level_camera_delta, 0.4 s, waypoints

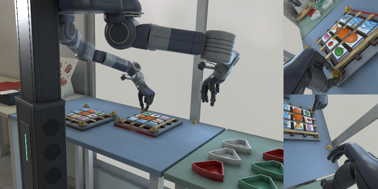R 304 317 1252, 0 100 -1, -23 1 97, 50, tips 15 14 125, 24 78 125, 7 79 126, -10 40 66, -21 39 60. L 28 445 1564, 1 100 -4, -68 4 73, 5, tips 16 -32 124, 16 -60 125, 7 -45 63, -10 -43 56, -22 -42 51. Base. Camera 491, 1 23 97, 100 -2 0

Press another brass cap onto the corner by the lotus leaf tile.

R500500500500500500501t499500500i500501500m500500500r500500500l500500500 L500497500500500500495t501494499i501506499m500500501r500501501l501500501 B500500500
